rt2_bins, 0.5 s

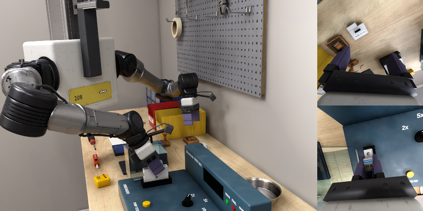R 422 -53 116, 30 37 -88, 79 -62 1, 18. L 310 363 149, 13 -8 -99, 23 -97 11, 94. Base. Camera 989 -787 537, -58 78 -23, 81 59 -5

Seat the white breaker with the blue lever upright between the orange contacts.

0 128 128 118 128 128 128 255 128 128 128 128 128 128 0 128 128 128
